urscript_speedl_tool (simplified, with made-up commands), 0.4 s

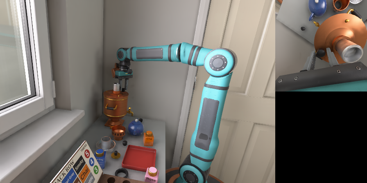R -71 317 1046, 0 100 0, -75 0 -66, 35. Camera 558, 2 30 95, 100 -8 0

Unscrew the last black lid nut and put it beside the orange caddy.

speedl(in_tool([0.000, 0.001, 0.000, 0.00, -0.01, 0.00]), a=5)
rq_move(255)
